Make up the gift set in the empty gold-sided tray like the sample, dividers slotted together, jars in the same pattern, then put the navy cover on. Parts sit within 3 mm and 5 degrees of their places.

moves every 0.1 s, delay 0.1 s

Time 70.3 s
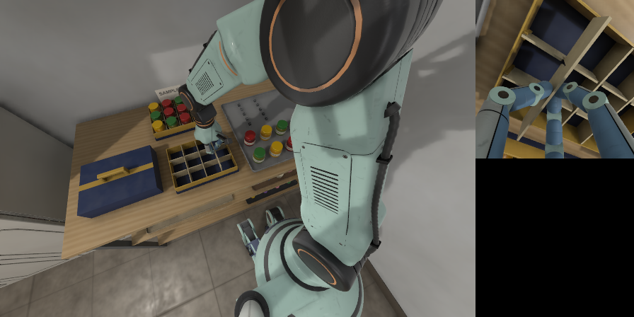C561 R478635336501600497408500460000t500489645i504503647m493503646e523517290

R501516498502500501500
R501516499
R500513500501500500500
R500510500
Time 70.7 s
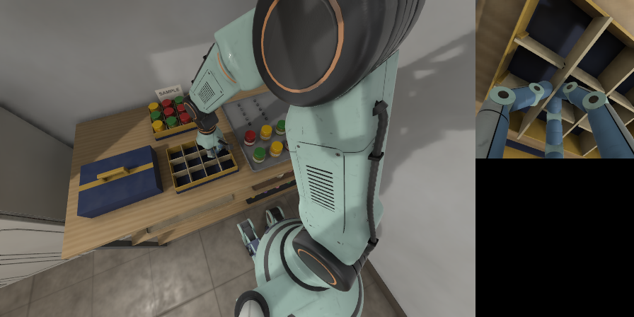C561 R478641335500600499408500460000t500489645i504503647m493503646e522519291

R500506500
R500502500i486491490
hold
hold
Rt500504498i493495495m507497496
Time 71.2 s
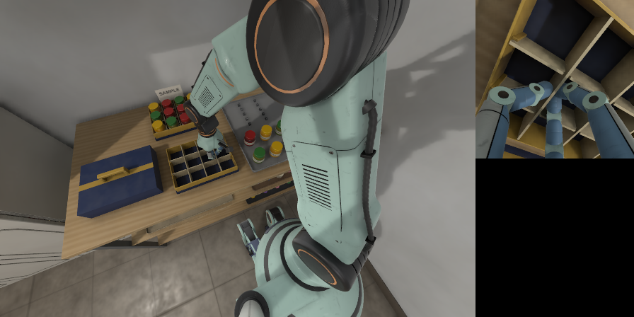C561 R478644335500600500408500460000t500489645i504503647m493503646e521520292

Rt500500501i499500500m501500500
Rt500498500i502501500m498501500
Rt500497500i503502500m497502500
hold
Ri502501500
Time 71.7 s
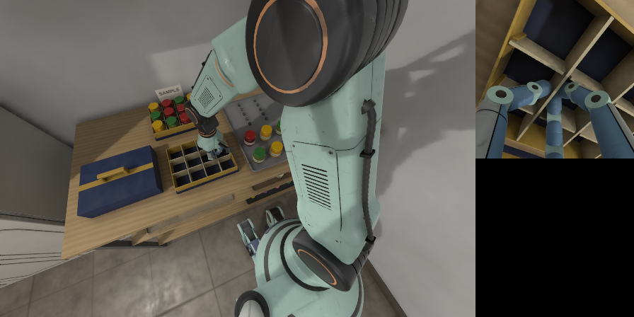C561 R478644335500600500408500460005t500486645i506505647m491504646e521520292

hold
Rt500503500i503501501m498500501
R500495500
R500485500t500503500m497500501
R500477500
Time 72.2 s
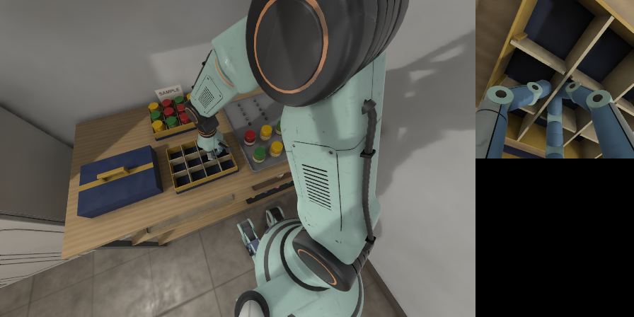C561 R478644335500600500408500460005t500487645i507505647m491505646e521519292

R500474500t500502499i500499500m499500500
R500480500
R500490500
Rm501500499
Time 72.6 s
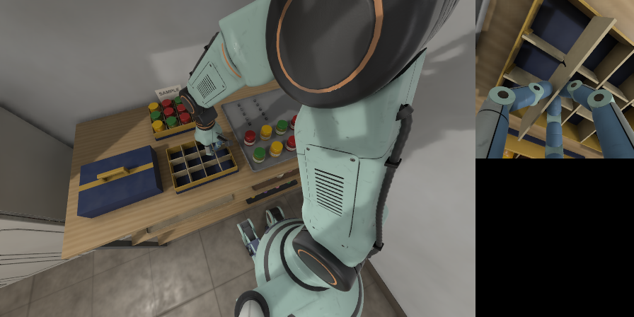C561 R478635335500600500408500460006t500488645i508506647m489505646e525516287

hold
Ri500499499
Rt500502499m500499500
hold
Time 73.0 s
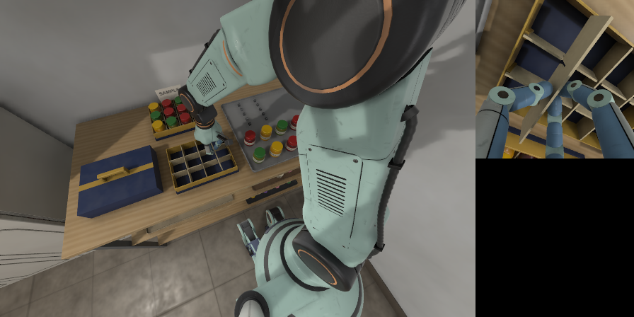C561 R478633335500600500408500460006t500488645i508506647m490506646e525516287

R500500500500501500500t500500499i501500500m499500500
R502493502500507500500t500484501i519509500m485508500
R505485503500514500500t500471501i530516498m474515499
R511484505500518500500t500475501i525513499m478513500
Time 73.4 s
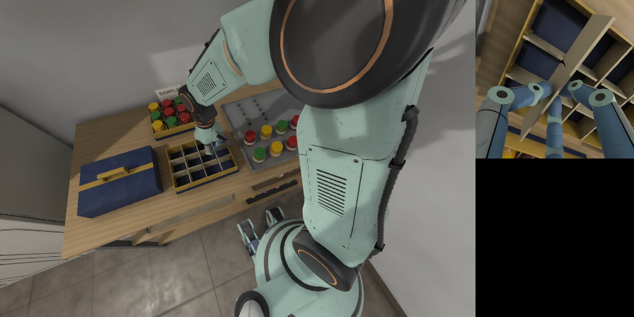C561 R479632335500600500407500464012t500486645i511507647m487507646e526515287

R516489507500518500500t500487501i512507500m488508501
R518494509500518500500t500498501i502501501m497502501
R519498510500519500500
R520500510500519500500t500501500m501500500
